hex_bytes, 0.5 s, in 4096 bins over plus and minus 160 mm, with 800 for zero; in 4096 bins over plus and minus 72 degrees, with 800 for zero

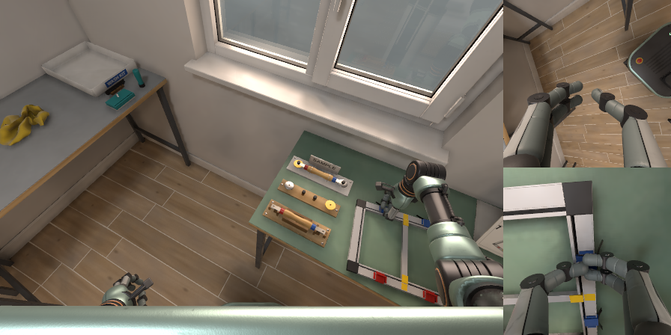R 472 786 349, 0 100 0, 37 0 93, 0, tips 0 -7 129, 12 3 130, -12 3 130. L -298 699 82, -12 91 40, 61 38 -70, 12, tips 0 15 146, 12 -14 146, -12 -14 146. Base. Head 0 56. Camera 801, 0 83 56, 100 0 0

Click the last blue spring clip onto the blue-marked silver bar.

8027EF88E800800800FFF80083C7D38007E77E18007E27E67F48037FC800800800E71800800800800800800800800800800800800800800
